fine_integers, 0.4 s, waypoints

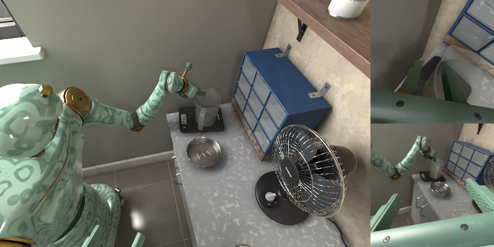R 437 -174 966, 28 94 -17, 89 -20 41, 110. L 646 462 794, 64 42 -64, 61 -79 8, 34. Camera 586 -260 1474, -1 62 -79, 100 1 0
43715,-17395,96647,-13597,-15508,-15841,11000,64634,46175,79433,-25209,-9048,-12089,3422

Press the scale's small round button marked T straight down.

43693,-17393,96661,-13590,-15518,-15851,11000,61417,41746,83119,-25648,-7926,-12299,3422
